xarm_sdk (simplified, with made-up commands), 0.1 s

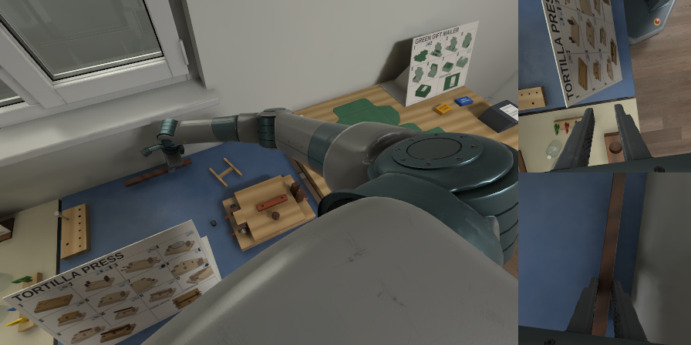R 742 -82 57, 32 19 -93, 93 -23 28, 20. L 404 388 348, 0 -1 -100, -96 26 0, 32. Base. Head -39 57. Camera 110 -41 817, 42 -34 -84, -63 -78 0
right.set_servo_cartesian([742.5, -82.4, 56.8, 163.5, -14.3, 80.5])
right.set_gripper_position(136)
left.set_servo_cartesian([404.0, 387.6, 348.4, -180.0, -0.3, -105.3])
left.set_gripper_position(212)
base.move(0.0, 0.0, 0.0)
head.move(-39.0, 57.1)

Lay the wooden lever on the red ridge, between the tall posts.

right.set_servo_cartesian([694.2, -121.9, 69.9, 166.2, -14.3, 80.9])
right.set_gripper_position(1)
left.set_servo_cartesian([404.0, 387.3, 348.4, -180.0, -0.3, -105.3])
base.move(0.0, -0.1, 0.0)
head.move(-38.9, 57.1)
